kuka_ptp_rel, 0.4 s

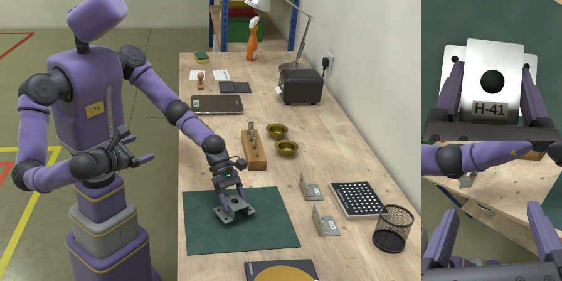R joints 35 35 -14 100 -64 80 -39, 357 -68 1109, -3 98 -17, 95 -3 -31, 68. L joints 55 10 -36 53 -149 51 3, 571 79 943, 66 -23 -72, -32 -95 0, 50. Torso joints 422. Camera 1109 -645 1699, -56 64 -52, 75 66 1

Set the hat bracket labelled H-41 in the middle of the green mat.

L: PTP_REL {A1 -0.50, A2 -1.00, A3 -0.39, A4 -3.80, A5 0.26, A6 -3.62, A7 -1.26}
L: GRIP(39.9)
